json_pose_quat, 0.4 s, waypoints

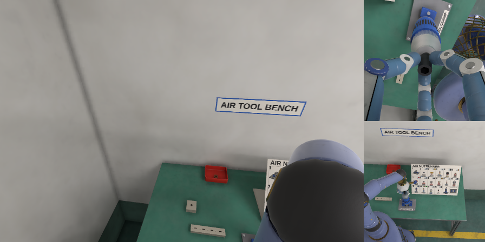R 230 -278 242, 0 0 -100, -80 61 0, 15, tips 0 -14 146, 14 8 147, -14 8 147. Base. Camera 27 125 790, 83 -25 -50, -28 -96 0
{"arm": {"position": [0.230, -0.278, 0.242], "rotation": [0.001, 0.444, -0.896, 0.001], "gripper": 0.015, "thumb": [0.000, -0.014, 0.146], "index": [0.014, 0.008, 0.147], "middle": [-0.014, 0.008, 0.147]}, "base": [0.000, 0.000, 0.000]}

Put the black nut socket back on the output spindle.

{"arm": {"position": [0.229, -0.276, 0.276], "gripper": 0.029, "thumb": [0.000, -0.024, 0.146], "index": [0.023, 0.013, 0.145], "middle": [-0.022, 0.012, 0.146]}}
